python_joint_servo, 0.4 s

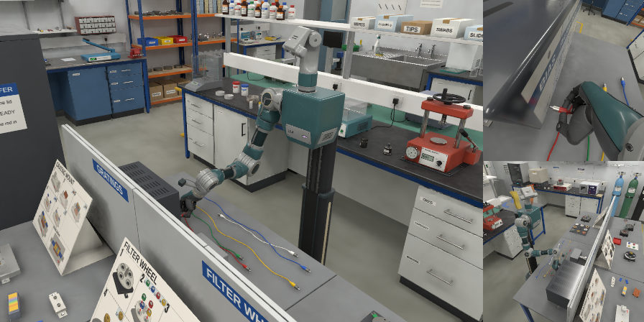R joints 11 15 -17 97 -15 -97 118, 522 -231 37, 38 13 -91, -11 -98 -19, 0, tips 17 35 105, 19 56 108, 7 45 62, -10 42 56, -22 41 51. Torso joints 845. Base. Camera 1210 961 946, -59 -69 -42, -77 64 1
arm.servo_j([0.194, 0.258, -0.298, 1.698, -0.260, -1.694, 2.064])
arm.gripper.move(0.000)
arm.move_thumb(0.017, 0.035, 0.105)
arm.move_index(0.019, 0.056, 0.108)
arm.move_middle(0.007, 0.045, 0.062)
arm.move_ring(-0.010, 0.042, 0.056)
arm.move_little(-0.022, 0.041, 0.051)
torso.move(0.845)
base.move(0.000, 0.000, 0.000)

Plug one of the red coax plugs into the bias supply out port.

arm.servo_j([0.220, 0.244, -0.295, 1.665, -0.266, -1.696, 2.071])
arm.move_thumb(0.019, 0.046, 0.100)
arm.move_index(0.021, 0.046, 0.101)
arm.move_middle(0.007, 0.044, 0.063)
arm.move_little(-0.021, 0.040, 0.052)
